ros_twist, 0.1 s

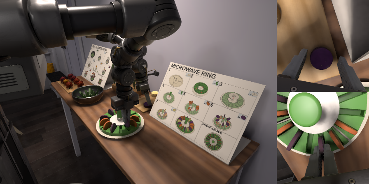R 405 -106 70, 0 0 -100, 99 11 0, 6. L 593 39 53, 23 -8 -97, -34 -94 0, 60. Base. Camera 206 -695 497, 37 83 -43, 91 -42 -4

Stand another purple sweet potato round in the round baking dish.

right_twist: {linear: {x: 0.001, y: 0.004, z: -0.061}, angular: {x: 0.00, y: 0.00, z: 0.00}}
right_gripper: {position: 0.006}
left_twist: {linear: {x: -0.002, y: 0.002, z: -0.049}, angular: {x: 0.00, y: 0.00, z: 0.00}}
left_gripper: {position: 0.060}
cmd_vel: {linear: {x: 0.000, y: 0.000}, angular: {z: 0.00}}
